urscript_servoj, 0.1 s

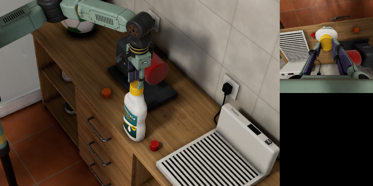R joints 41 102 82 75 81 100 114, 334 -588 285, 0 -1 -100, 79 62 0, 32. Torso joints 563. Camera -840 -735 1439, 69 8 -72, 16 -99 5
servoj([0.7205, 1.7781, 1.4392, 1.3034, 1.4056, 1.7460, 1.9963])
rq_move(186)
set_torso([0.563])

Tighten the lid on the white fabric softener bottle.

servoj([0.7213, 1.7851, 1.4349, 1.2993, 1.3990, 1.7526, 1.9982])
